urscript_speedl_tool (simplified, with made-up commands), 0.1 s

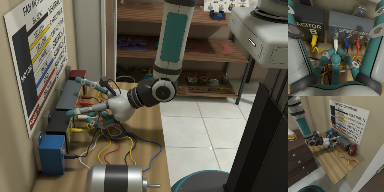R -130 510 673, -84 54 10, 43 54 73, 85, tips 0 -119 127, 112 -36 129, 7 9 147, 12 -17 93, -11 -4 146. Base. Camera 556, 4 53 85, 100 -7 0

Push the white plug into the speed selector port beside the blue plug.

speedl(in_tool([0.000, 0.000, 0.000, 0.00, 0.00, 0.00]), a=5)
rq_move(124)
set_thumb([0.000, 0.000, 0.000])
set_index([0.000, 0.000, 0.000])
set_middle([0.000, 0.000, 0.000])
set_ring([0.000, 0.000, 0.000])
set_little([0.000, 0.000, 0.000])
set_base([0.000, 0.000, 0.00])
